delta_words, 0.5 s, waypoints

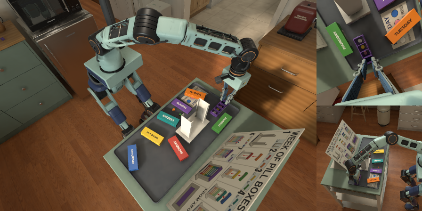R 278 667 488, 0 100 0, -55 0 83, 18. Camera 717, -7 82 57, 100 9 0

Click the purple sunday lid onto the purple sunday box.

R left 86 up 55 near 3 cw 30 open 42
